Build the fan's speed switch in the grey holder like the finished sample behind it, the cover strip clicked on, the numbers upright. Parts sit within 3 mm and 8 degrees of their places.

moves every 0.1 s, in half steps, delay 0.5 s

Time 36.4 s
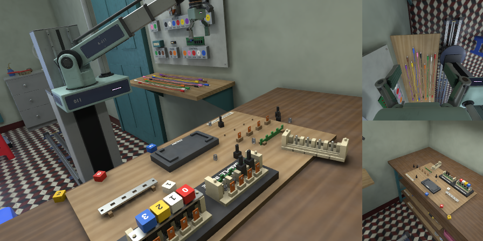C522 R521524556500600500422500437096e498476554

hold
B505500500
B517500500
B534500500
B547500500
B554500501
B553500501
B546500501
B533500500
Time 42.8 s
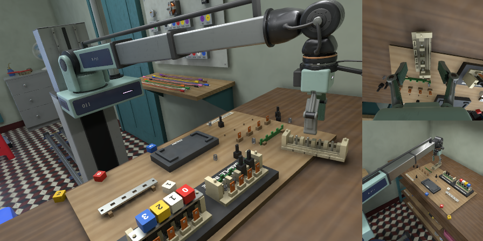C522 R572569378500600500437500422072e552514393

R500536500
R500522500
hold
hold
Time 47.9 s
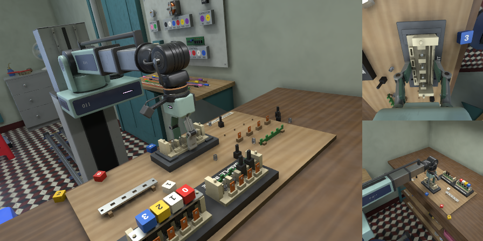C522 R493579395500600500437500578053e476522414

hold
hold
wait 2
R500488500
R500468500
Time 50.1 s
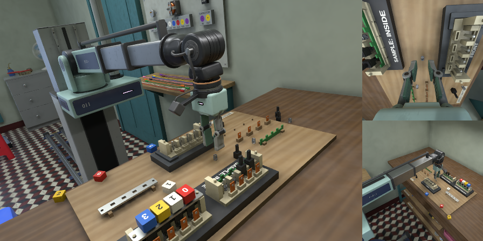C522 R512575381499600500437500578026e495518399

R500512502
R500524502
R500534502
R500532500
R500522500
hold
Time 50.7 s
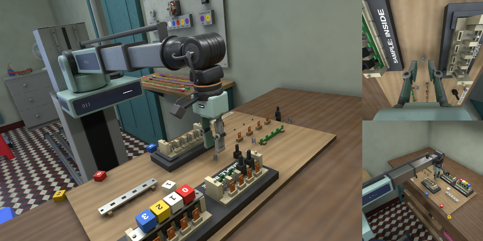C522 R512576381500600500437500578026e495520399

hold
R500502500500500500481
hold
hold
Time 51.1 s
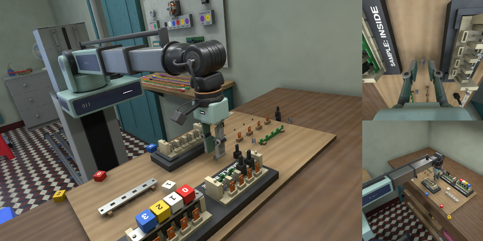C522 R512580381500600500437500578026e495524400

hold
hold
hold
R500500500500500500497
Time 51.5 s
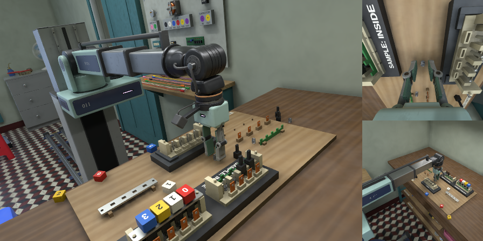C522 R512582381500600500437500578025e495525400

hold
hold
R488474520
R477448542
R461426567
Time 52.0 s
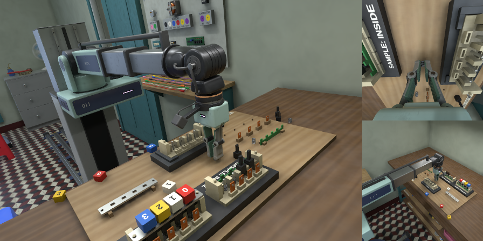C522 R512582381500600500437500578009e495525400

R452426583
R450438587
R452452583
R467478557
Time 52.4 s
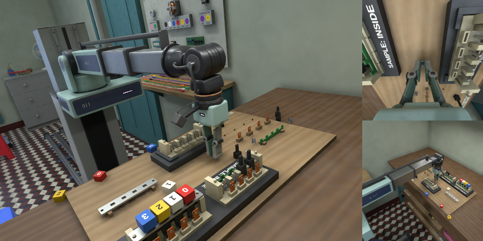C522 R511580382500600500437500578009e495524400

R481500530
R496510510
hold
hold
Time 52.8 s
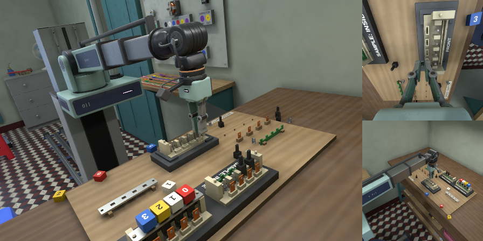C522 R502567398500600500437500578009e485512416

hold
hold
R500504500
R502508500
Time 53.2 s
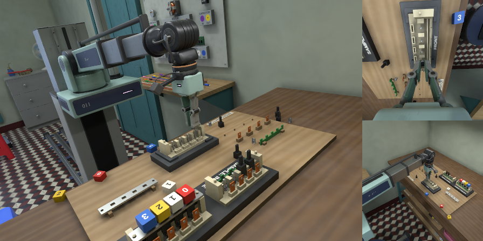C522 R500567401500600500437500578009e483512420

R502512500
R502512500
R500512500
R500512500
R500512500
R500510500
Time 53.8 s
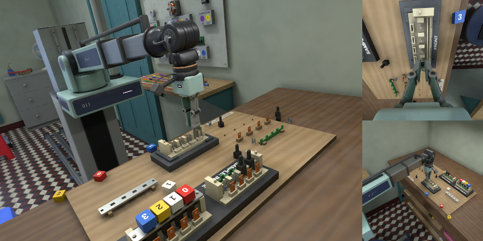C522 R500568401500600500437500578009e483513419

R500508500
hold
hold
hold
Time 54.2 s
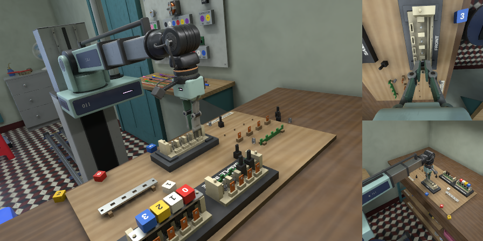C522 R500570401500600500437500578009e483515419

R500500500500502498507
hold
hold
R500500500500500500500
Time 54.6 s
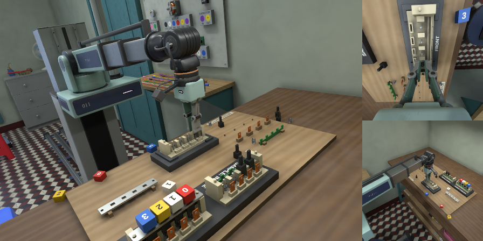C522 R500571401500600500437500578009e483516419

R500496500
R500480500
R502462506500500500510
R513454534500506500500
R529462571500514500500
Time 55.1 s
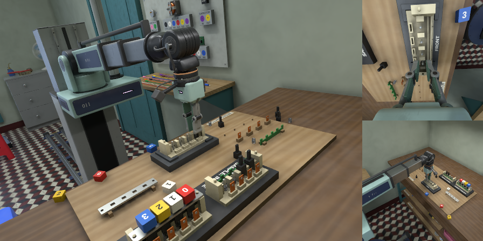C522 R500571401501600500438500578016e483516420

R542484603500522500500
R548504619500526500500
R549524625500526500500
R548540619500526500500
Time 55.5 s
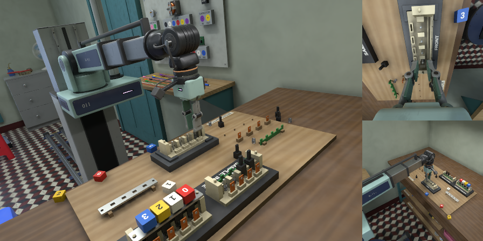C522 R501568402500600500438500578026e483512421

R538554593500522500500
R525560561502518500500
R511546530
hold
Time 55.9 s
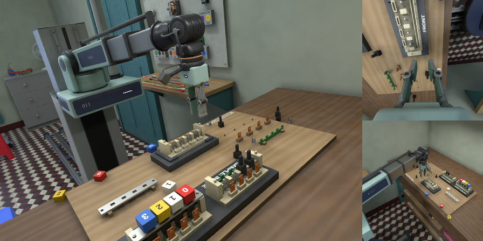C522 R506565416500600500446500584026e488510432

hold
hold
R500500500
hold
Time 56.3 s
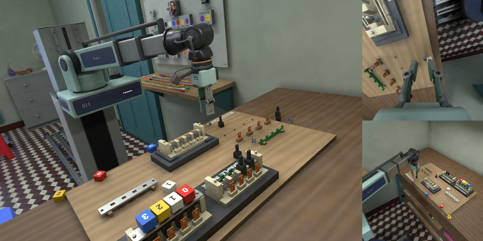C522 R514574433500600500459500591026e493519448

R500506500
R502518500
R502530500
R502534500
R500528500
hold
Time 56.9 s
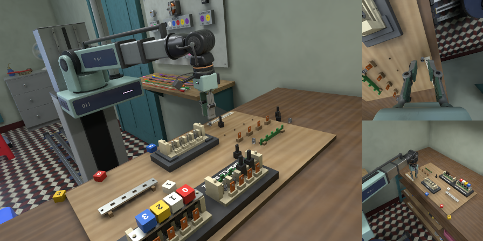C522 R514576434500600500460500592026e493520448

R500506500
hold
R500502500500500500481
hold
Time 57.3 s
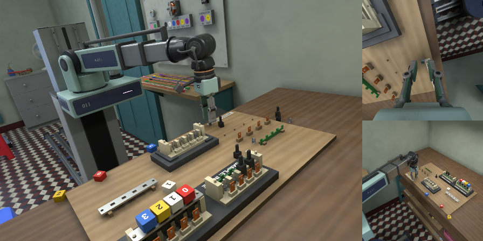C522 R514580434500600500460500592026e493524448

hold
hold
hold
hold
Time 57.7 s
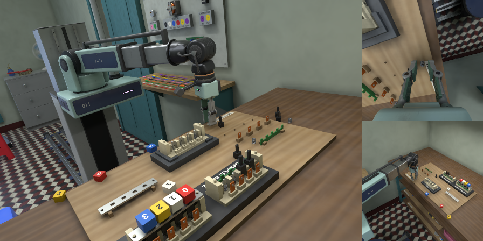C522 R514582434500600500460500592026e493525448

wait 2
R492464486500496500500
R485432468498490500500
R467412437498484500500
R456420411500482500500
R446432391500480500500
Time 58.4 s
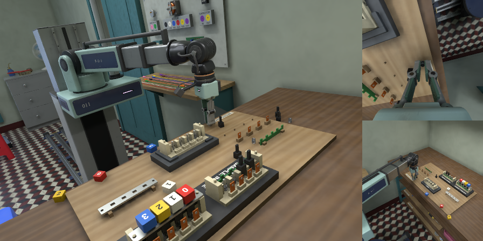C522 R514582434500600500460500592009e493525448

R442444383500478500500
R438460379500478500500
R440476381500480500500
R452510405500482502500
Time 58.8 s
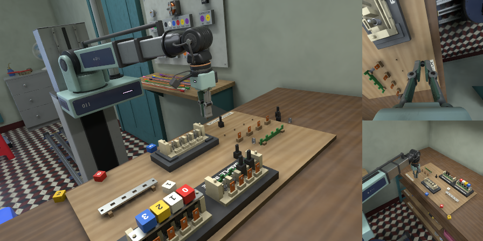C522 R510570426500600500453500588009e490515441

R467538435500486502500
R483540468
R492524488
R498508498
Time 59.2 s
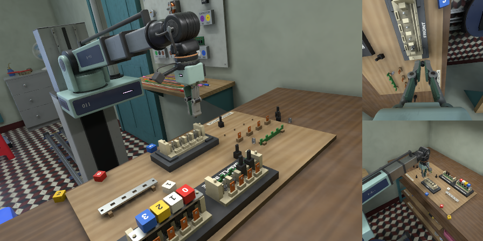C522 R501562408501600500444500583009e484509428

R500502500498500500500
hold
hold
R500502500
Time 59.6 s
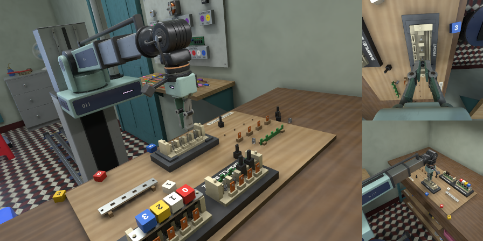C522 R495567397500600501438500578009e479512416

R500506500
R500510498
R500512498
R500512500
R500512500
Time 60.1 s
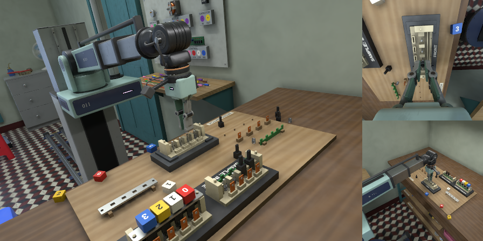C522 R495567397500600500438500578009e479513416

R500512500
R500512500
R500510500
hold
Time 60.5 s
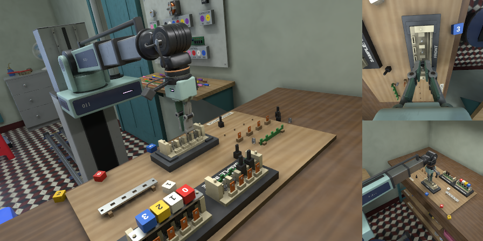C522 R495569397500600500438500578009e479514416

hold
hold
R500500500500500500507
hold
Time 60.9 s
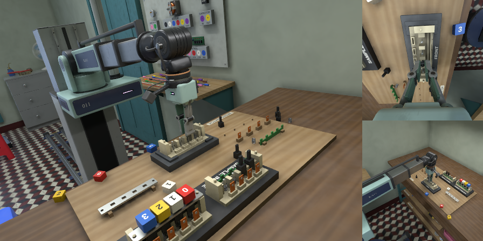C522 R495571397500600500438500578009e479515416

hold
hold
R500498500
R500488500
R506474502500500500510
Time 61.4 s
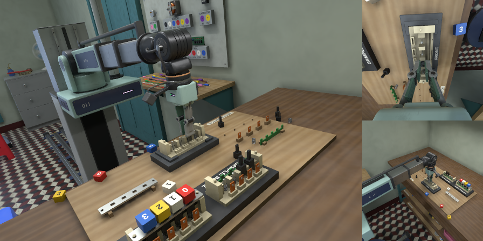C522 R495571397500600500438500578011e479516416

R530460511500506500500
R560456521500512500500
R589470534500520500500
R609490540500524500500
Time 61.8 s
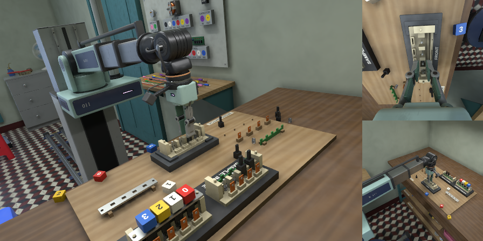C522 R495571397500600500438500578016e479516416

R619504542500526500500
R623512545500526500500
R623514545500528498500
R621514544500528498500
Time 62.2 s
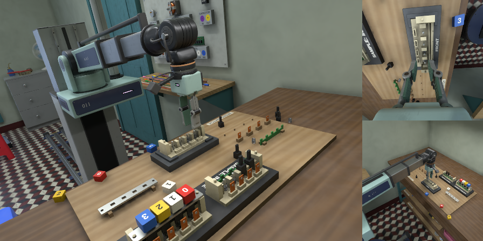C522 R503564400500600500442500582026e486510418

R621514544500528498500
R621514544502528500500
R623514545502528500500
R623512545500530500500
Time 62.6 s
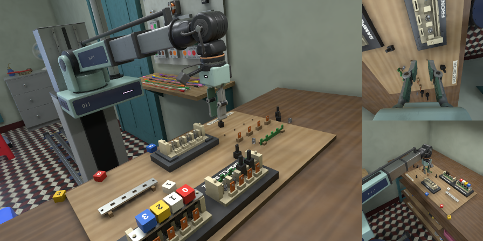C522 R524566407500600499456500590026e505511424

R621512544500528498500
R621514544500528498500
R619522542500526498500
R613530540500524500500
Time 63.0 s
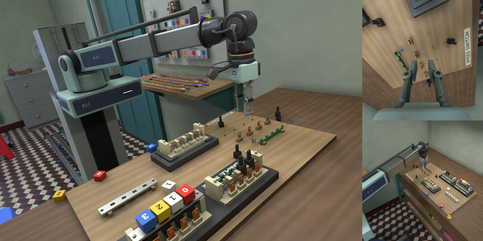C522 R544568415500600500471500596026e524513429

R587542534500520500500
R558550521500514500500
R530538511500510498500
R512522504
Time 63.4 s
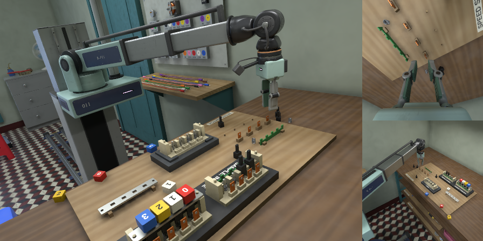C522 R562570421500600500486500599026e538514433

hold
hold
hold
hold
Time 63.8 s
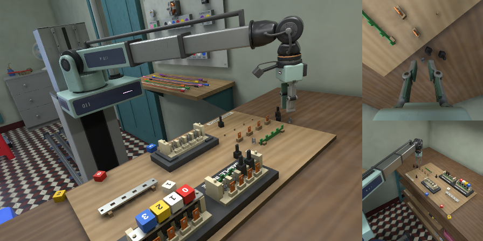C522 R576577426500600499497501600026e554520438

R502512498
R506524498
R506534498
R504532500
R500522500
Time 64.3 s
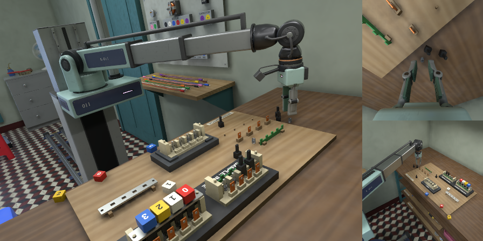C522 R577579427500600500498500600026e555522438

hold
hold
R500500500500500500481
hold
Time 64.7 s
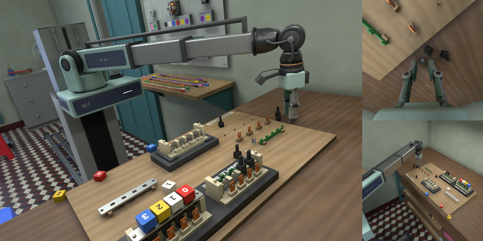C522 R578582427500600500498500600026e555525438

hold
hold
hold
hold
hold
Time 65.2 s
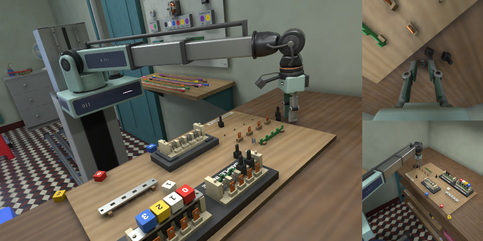C522 R578584427500600500498500600026e555527438

hold
R500472500
R494444498500498502500
R468428487500492500500
R435432475500486500500
R401450462500480500500
R383466456500478500500
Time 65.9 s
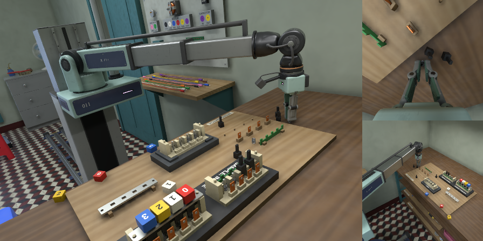C522 R578584427500600500498500600009e555527438

R375476453500474500500
R373482451500474500500
R373482451500472502500
R373482451500472502500
